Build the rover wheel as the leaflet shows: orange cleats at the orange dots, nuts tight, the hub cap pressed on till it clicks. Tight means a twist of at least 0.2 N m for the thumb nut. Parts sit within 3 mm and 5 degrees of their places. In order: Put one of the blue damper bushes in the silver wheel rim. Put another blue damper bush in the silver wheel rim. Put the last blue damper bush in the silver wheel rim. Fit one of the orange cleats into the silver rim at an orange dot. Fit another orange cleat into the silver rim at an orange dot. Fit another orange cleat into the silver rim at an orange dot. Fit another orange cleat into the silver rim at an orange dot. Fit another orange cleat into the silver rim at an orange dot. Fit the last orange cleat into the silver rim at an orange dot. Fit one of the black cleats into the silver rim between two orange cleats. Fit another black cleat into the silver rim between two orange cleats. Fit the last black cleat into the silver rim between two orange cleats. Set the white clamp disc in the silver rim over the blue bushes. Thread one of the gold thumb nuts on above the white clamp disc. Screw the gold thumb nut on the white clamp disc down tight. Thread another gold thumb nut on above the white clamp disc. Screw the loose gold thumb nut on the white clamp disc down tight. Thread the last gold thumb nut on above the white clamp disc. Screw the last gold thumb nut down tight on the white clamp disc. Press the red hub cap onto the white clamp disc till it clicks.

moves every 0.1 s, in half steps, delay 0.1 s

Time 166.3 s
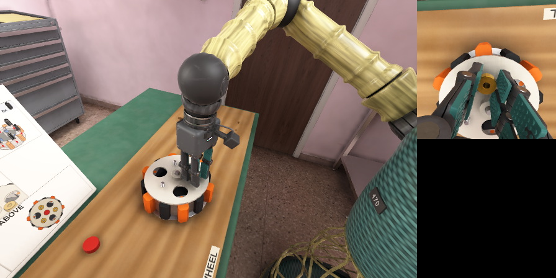C537 R501589334500600500427500432022e559503436

R500498500503602499500
R500498500502602501500
R500498500502604501500
R500498500502604501500
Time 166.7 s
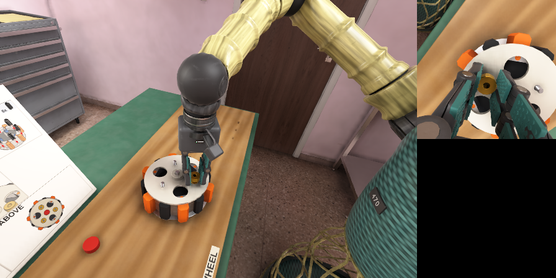C537 R501589334500600500400500493022e561496433

R500498500501602498500
R500498500501602498500
R500498500502602501500
R500498500502598501500
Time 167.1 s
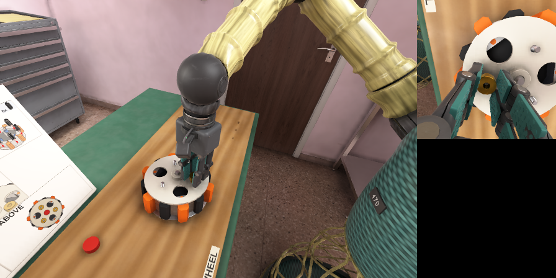C537 R501589334500600499425501566022e563487427

R500498500503576499500
R500498500503552499500
R500498500502544501500
R500498500502542501500
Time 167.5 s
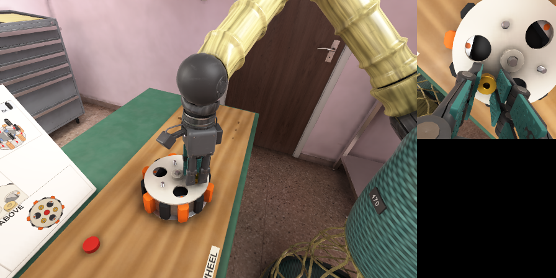C537 R501589334501600500474500597022e566479421

R500498500500540500500
R500498500500540500500
R500498500502540501500
R500498500502540501500
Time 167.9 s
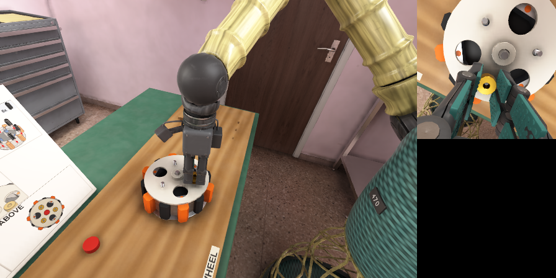C537 R501589334500600500506500600022e567474417

R500498500500542500500
R500498500500542500500
R500498500502540501500
R500498500503540499500
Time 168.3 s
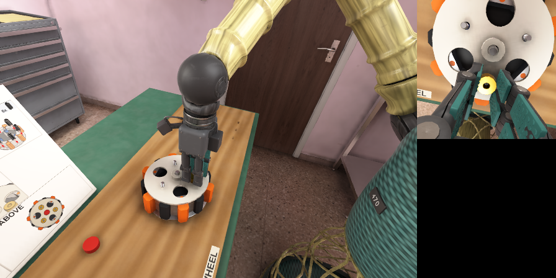C537 R501589334500600499537500593022e569470413

R500498500501540498500
R500498500500542500500
R500498500502542501500
R500498500502540501500
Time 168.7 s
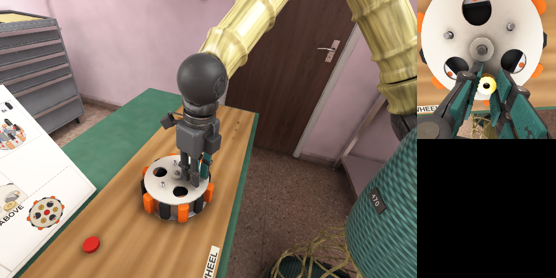C537 R501589334500600499564500577022e570466408

R500498500502540501500
R500498500500542500500
R500498500501542498500
R500498500501540498500
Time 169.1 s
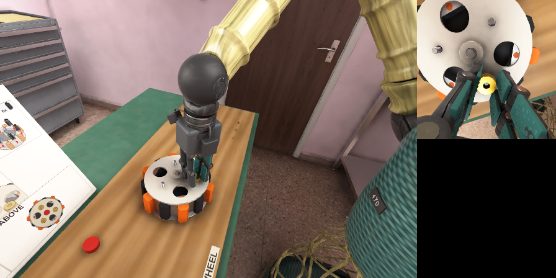C537 R501589334500600500586500550022e573460400

R500498500502530501500
R500498500502520501500
R500498500500516500500
R500498500500516500500
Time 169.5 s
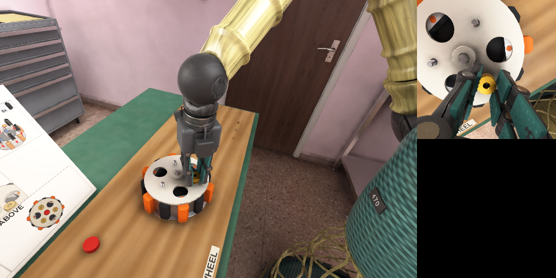C537 R501589334500600500595500532022e574458396

R500498500500514500500
R500498500500514500500
R500498500500516500500
R500498500500516500500e499498497
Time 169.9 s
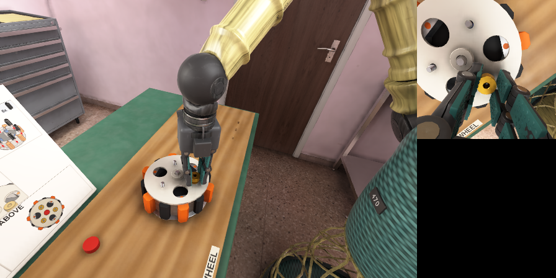C537 R501589334500600500597500524022e574457395

R500500500500494500500e498502503
Re499502502
hold
hold
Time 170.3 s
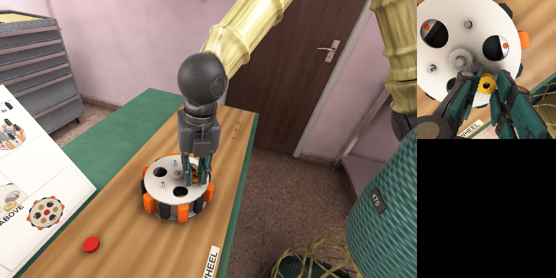C537 R501589334500600499597500523022e574457395

hold
R500500500500500500510
R500500500502500501500
hold
hold
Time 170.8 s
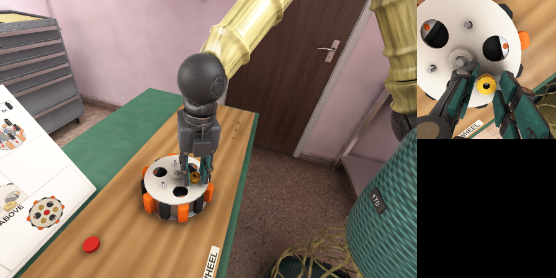C537 R500589334500600500597500524032e574457394

hold
hold
hold
R500478500
R501460510500498500514
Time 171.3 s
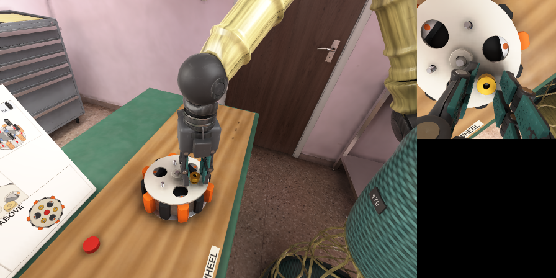C537 R501589334500600500597500524032e575456395

R501462548500488500500
R498476589498476499500
R497494614498472499500
R496504623500472500500
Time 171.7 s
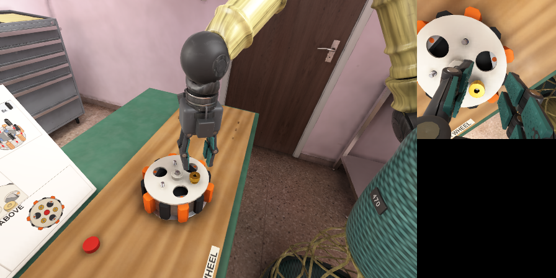C537 R500582348500600500594500535046e582458411

R498506619500472500500
R500508620501474498500
R498514624501476498500
R496516623502476501500
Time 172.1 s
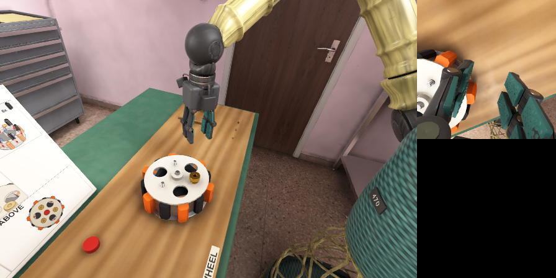C537 R500583375500600499584500554046e589466433

R497514621502476501500
R498514619502476501500
R497518621500476500500
R495518620500476500500
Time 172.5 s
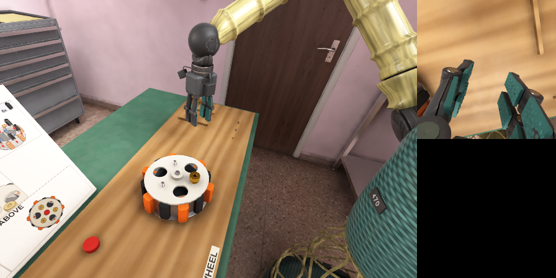C537 R500587402500600499573500568046e598476450

R494518622502476501500
R497518621503474499500
R498520619503474499500
R495522620502476501500e527540540
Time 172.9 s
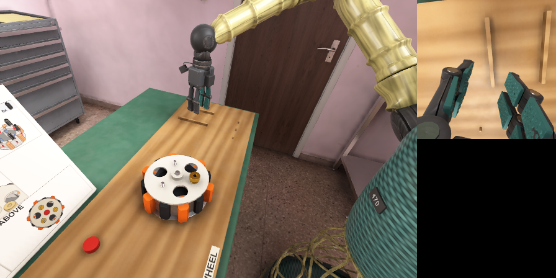C537 R499591430501600499559500581046e606487463

R495522620502476501500
R495520617502474501500
R496520608502474501500
R497520595502476501500
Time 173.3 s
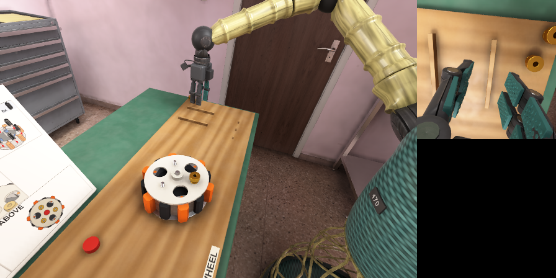C537 R499596456500600499542500591046e611497471

R497518569502482501500
R498512541502488501500
R499504516
hold
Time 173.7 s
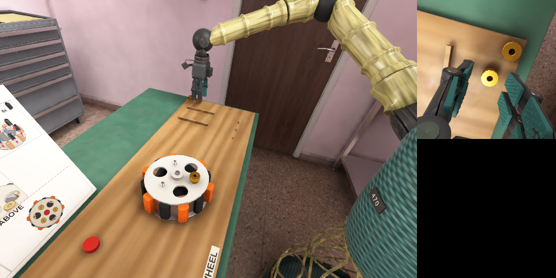C537 R499600470500600500530500595046e612501474

hold
hold
hold
hold
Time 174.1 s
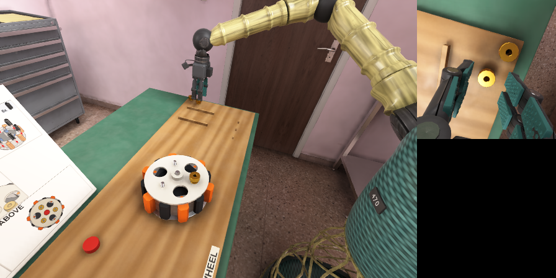C537 R499599470500600500530500595046e612501474

R498498499500498500500
hold
hold
hold
R502512497
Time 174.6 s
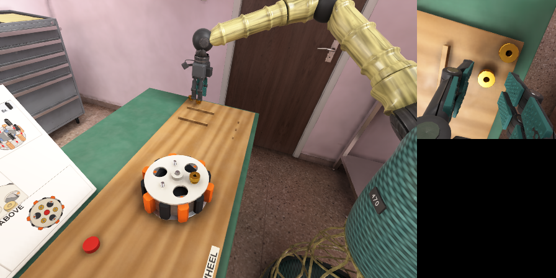C537 R498599470500600500530500596046e612501474

R502526497
R501526498
R500518500
R501508498
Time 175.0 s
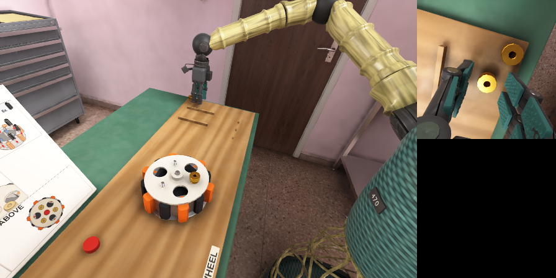C537 R498604470500600500530500596046e611503474

hold
hold
R500498500500500500460
R500500500500500500460
R501500498500500500460
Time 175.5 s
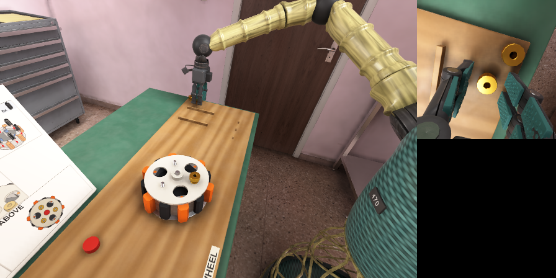C537 R499605470500600500530500596044e611503474

R499498497500500500474
hold
hold
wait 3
R500478496
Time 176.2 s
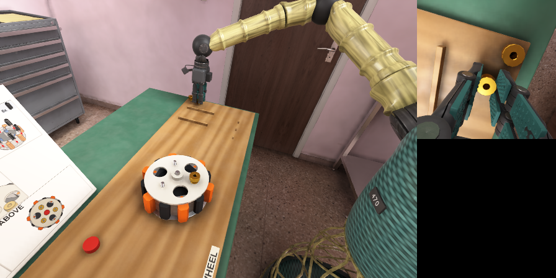C537 R498605470500600500530500596022e611503474

R499456487500492500500
R497448460500462500500
R493452432500430500500
R489458408500414500500
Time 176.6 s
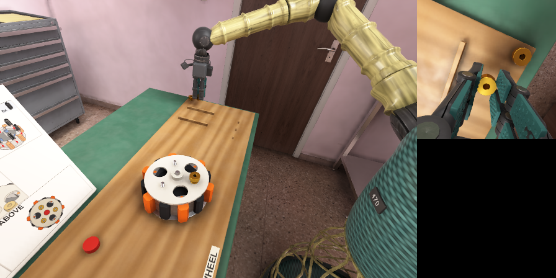C537 R498595461500600500502500600022e612500473

R487464393500408500500
R488468384500406500500
R487470378498406499500
R486474376498406499500
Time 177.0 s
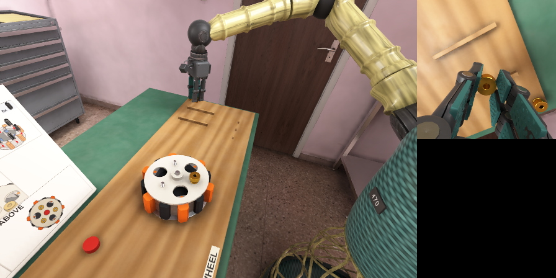C537 R495589440500600501443499582022e608498471

R486478373498406499500
R486480373497408501500
R486480373497408501500
R487482374498408499500
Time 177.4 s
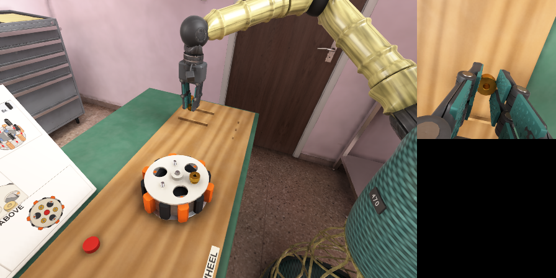C537 R492584412500600501403500524022e598497465

R486484373498408499500
R486486373497408501500
R486488373497408501500
R486490373498408499500
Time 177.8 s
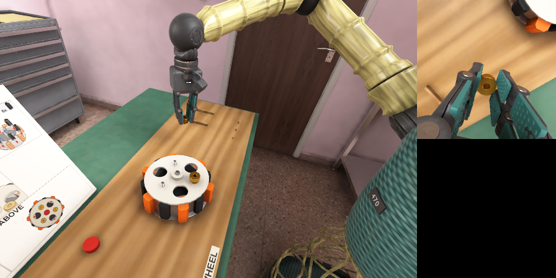C537 R489580384500600500411500455022e584496456

R486492373498406499500
R486492376497406501500
R487494378499406502500
R486498383499406502500
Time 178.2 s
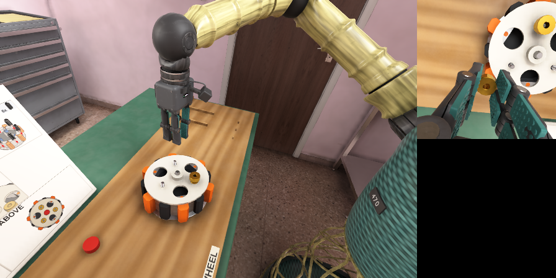C537 R485578353500600501472501404022e564500440

R488504388497406501500e438520437
R490510406498412499500
R492512426499424502500
R495520455499450502500
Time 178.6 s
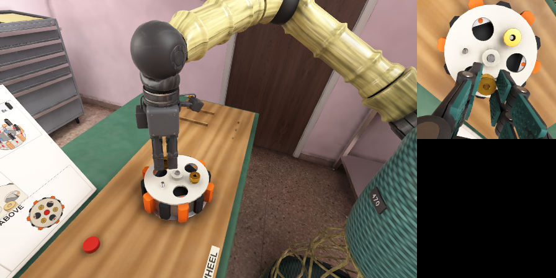C537 R482580332500600501536500407022e552505428

R499526478498478499500
R500520493
R500510500499500502500
hold
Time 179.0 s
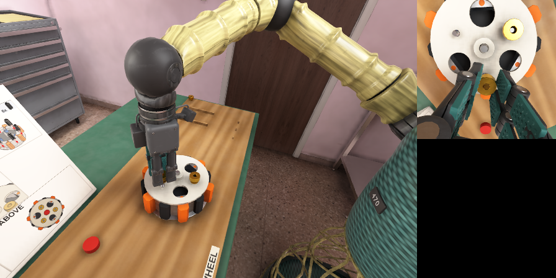C537 R482584329501600500546500411022e550507427

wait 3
R501500498
hold
hold
R502500501
hold
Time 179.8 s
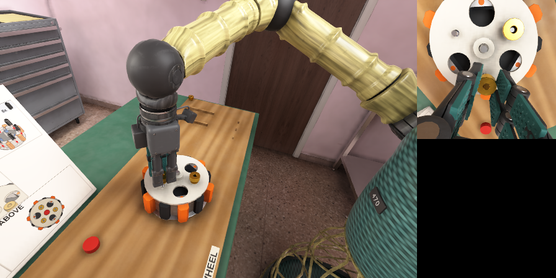C537 R482585329500600500545500411022e550508427

R500500500
hold
hold
R500504500
R500508500
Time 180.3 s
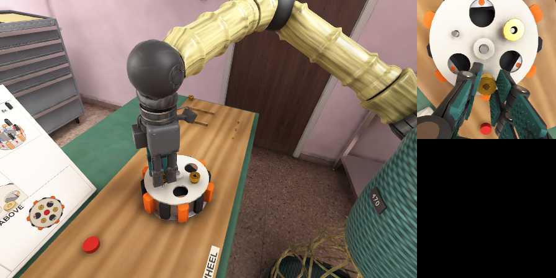C537 R482585329500600500545500411022e550508427

R500508500
R500508500
R501508498
R500510500
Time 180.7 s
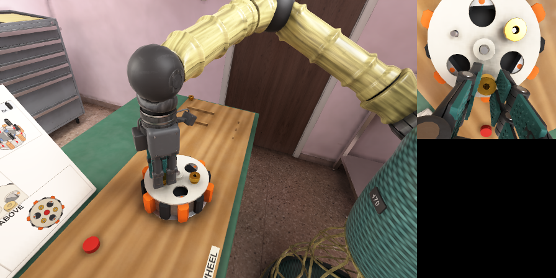C537 R482587329500600500545500411022e550509427

R500510500
R500508500
R500498500
hold
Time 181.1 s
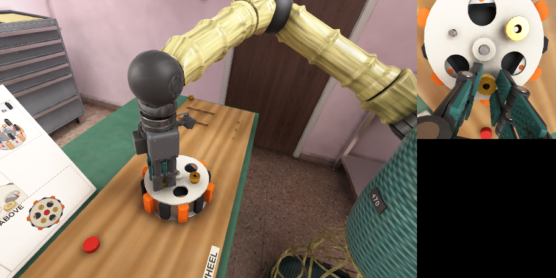C537 R482588329500600500545500411022e549509427

hold
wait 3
R500498500500508500500
R502500501500544500500
R502500501501584498500
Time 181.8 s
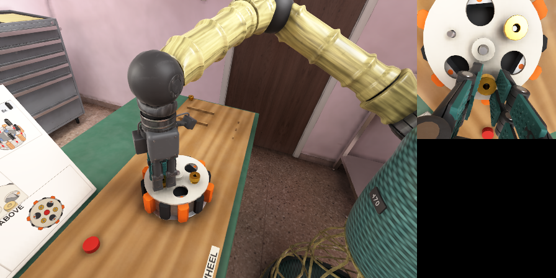C537 R482588329500600500539500408022e549509427

R502500501501602498500
R503500499503604499500
R502500501503604499500
R502500501501606498500
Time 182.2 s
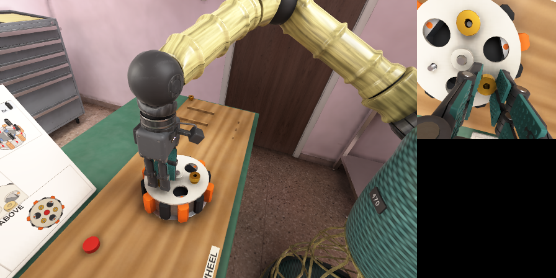C537 R482588329500600500465500406022e551503424

R502500501503606499500e513452472
R502500501503608499500
R502500501503610499500
R502500501503610499500e513450464
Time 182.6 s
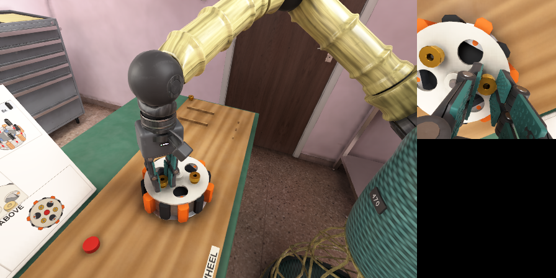C537 R482589329500600499408500461022e553493419

R502500501501610498500
R502500501501610498500e516448456
R502500501503610499500
R502500501504614498500
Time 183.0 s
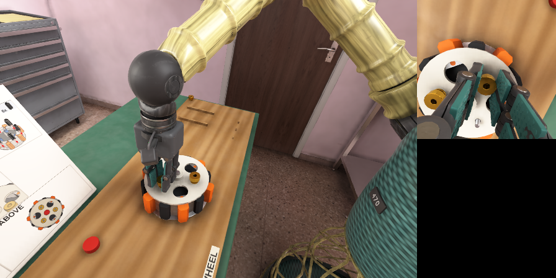C537 R482589329500600499414500551022e557480409

R502500501502616497500e519446439
R502500501503616499500
R502500501503616499500
R502500501503616499500e522450424
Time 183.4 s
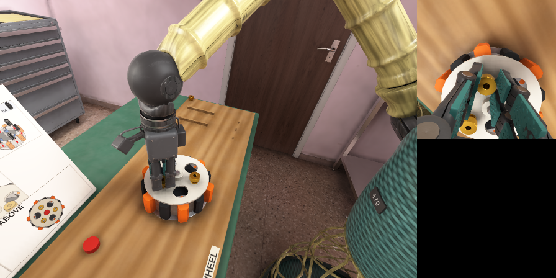C537 R482589329500600499485501599022e561469396

R502500501503614499500
R502500501504614498500e524456409
R502500501504616498500
R502500501504616498500
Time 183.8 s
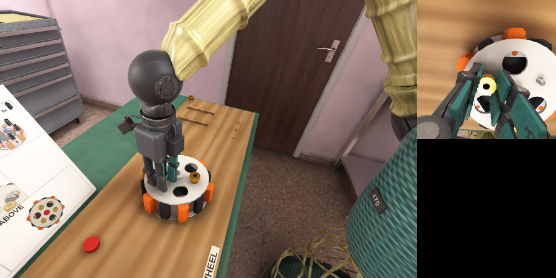C537 R482589329500600499566501575022e566460378

R502500501506614499500
R502500501506608499500e513484437
R502500501503600499510e506494475
R502500501501566498508e502498494
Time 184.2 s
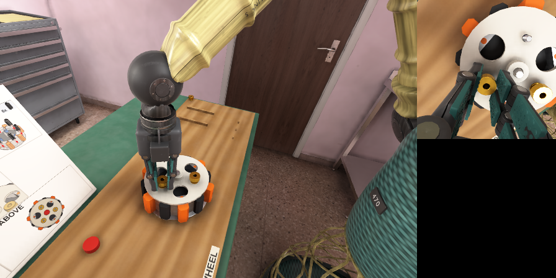C537 R482589329500600500599500511022e569457367

R502500501501524498500
hold
hold
R500500500500500500500
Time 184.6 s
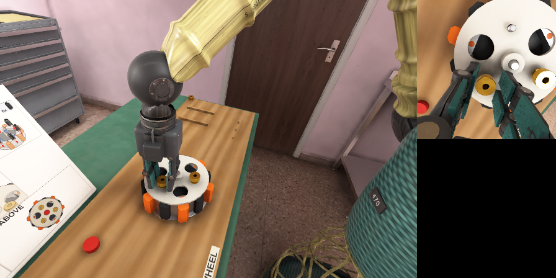C537 R482589329500600500600500491030e569456366

hold
hold
R500500500500450500500
R500500500500402500500
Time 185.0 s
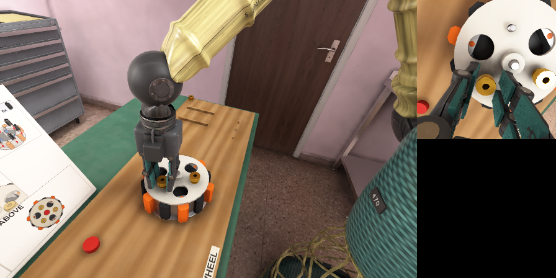C537 R482589329500600500600500496030e569456366

R501500503499388502500
R500500500497386501500e479534586
R501498498498384499500
R500500500500386500500
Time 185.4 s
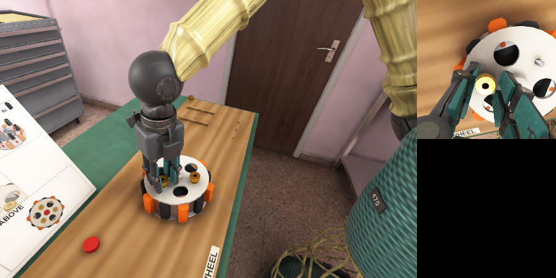C537 R482589329500600500568500574030e565463384

R500500500499386502500e479546572
R501500498498386499500
R501498498498386499500e479552563
R500500500498386499500
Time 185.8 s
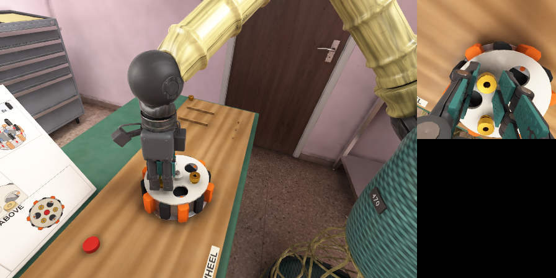C537 R482588329500600500476500597030e559476404

R500500500500388500500
R500500500499390502500e483548546
R501500498498392499500
R501500498498392499500
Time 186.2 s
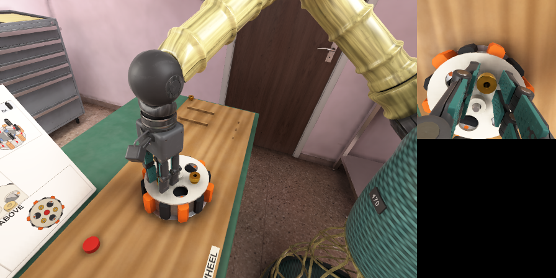C537 R482588329500600500411500546030e555487414

R498502499498392499500
R500500500500390500500e487542528
R500500500499392502500
R501500498500394500500
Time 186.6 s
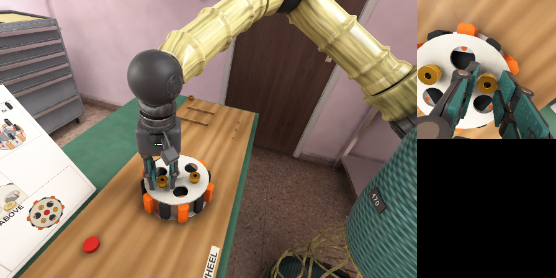C537 R482588329500600500406500465030e552497422

R500500500500396500500
R498500499498396499500
R501500498498396499500
R501500498500396500500
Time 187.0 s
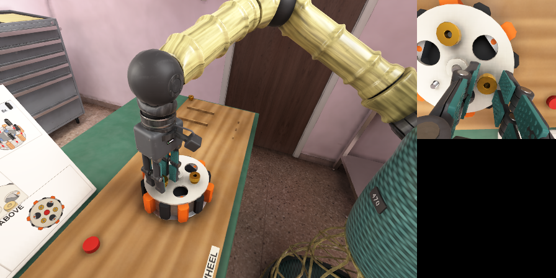C537 R482588329500600500451500413030e550504425

R500500500500396500500
R500498500500396500500
R500498500500402500470
R501500498500436500500
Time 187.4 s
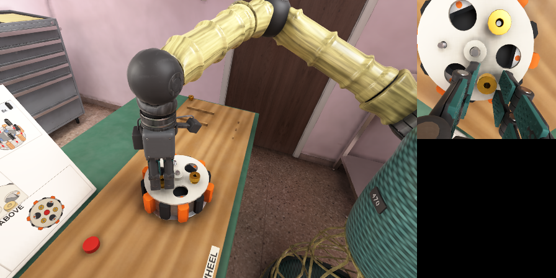C537 R482588329500600500528500404030e549512428

hold
R500500500500496500500
hold
hold
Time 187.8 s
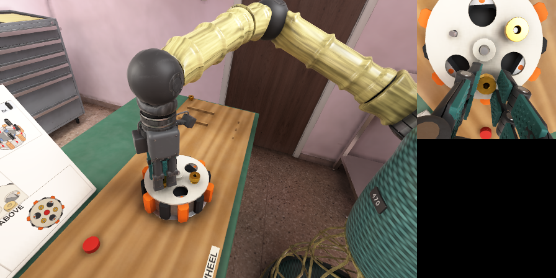C537 R482588329500600500546500411024e548515429

R501500498500546500500
R501500498500590500500
R500500500502604501500
R500500500502604501500e510458485
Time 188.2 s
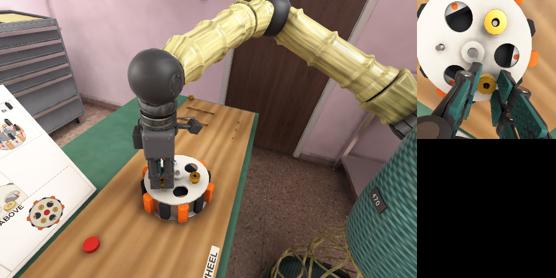C537 R482588329500600500504500400024e549512428

R500500500501604498500
R500500500501604498500
R500500500503604499500
R500500500503604499500
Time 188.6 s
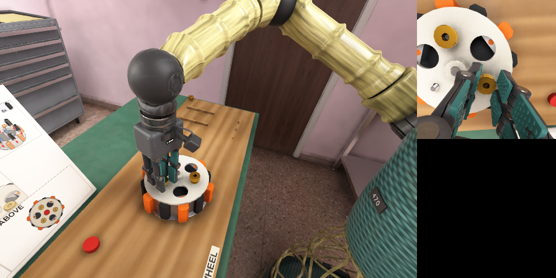C537 R482588329500600499431500427024e551504425

R502500501503604499500
R502500501503604499500e513454472
R502500501503606499500
R502500501503606499500
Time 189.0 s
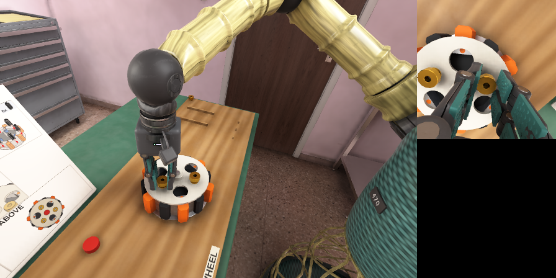C537 R482588329500600500400500509024e553492418

R502500501501608498500e515450465
R503500502501610498500
R503500502503610499500
R503500502503610499500
